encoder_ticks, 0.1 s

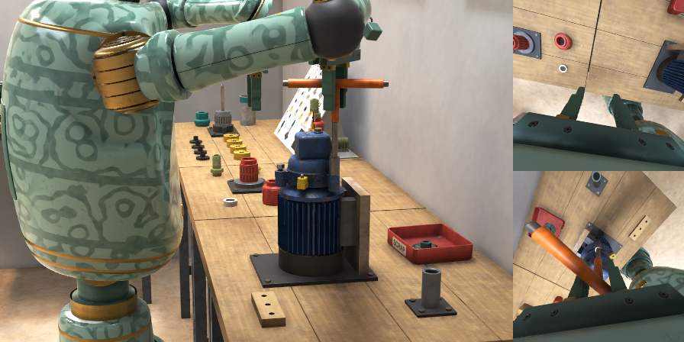R joints 111 22 -83 101 -118 123 81, 433 -58 337, 0 0 -100, -68 -74 0, 30. L joints 135 78 -116 132 140 -113 90, 344 327 279, 0 -1 -100, -1 -100 1, 49. Torso joints 322. Base. Camera 56 -1556 582, 15 96 -23, 99 -15 -1
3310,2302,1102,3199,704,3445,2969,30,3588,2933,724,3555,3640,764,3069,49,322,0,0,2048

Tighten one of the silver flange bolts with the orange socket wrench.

3274,2296,1145,3197,644,3502,3259,0,3587,2933,724,3556,3638,765,3069,49,322,0,0,2048
